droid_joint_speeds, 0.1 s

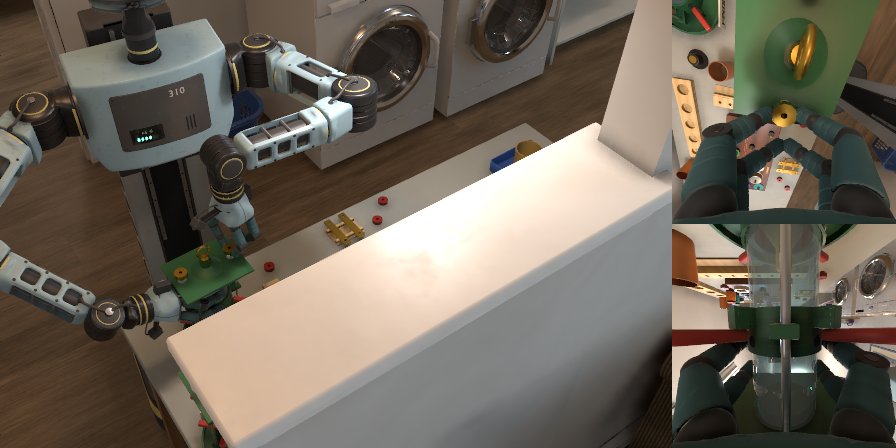R joints 79 49 -113 96 -5 46 -26, 414 -31 155, -16 95 -27, -99 -17 0, 67, tips 19 -41 130, 19 43 131, -19 39 131, -19 -37 131. L joints 94 29 -86 110 -85 94 -77, 397 45 242, 0 0 -100, -93 -36 0, 18, tips 18 17 130, 19 -17 130, -19 -6 126, -19 6 126. Torso joints 712. Base. Camera 1428 -197 1343, -64 29 -71, 42 91 -2

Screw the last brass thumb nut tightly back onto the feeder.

[0.00, 0.00, 0.00, 0.00, 0.00, 0.00, 0.00, 0.53, 0.000, 0.000, 0.000, 0.000, 0.000, 0.000, 0.000, 0.000, 0.000, 0.000, 0.000, 0.000, -0.06, -0.10, 0.05, -0.21, -0.06, 0.07, -2.29, 0.97, 0.000, 0.000, 0.000, 0.000, 0.000, 0.000, 0.000, 0.000, 0.000, 0.000, 0.000, 0.000, 0.000, 0.000, 0.000, 0.00]
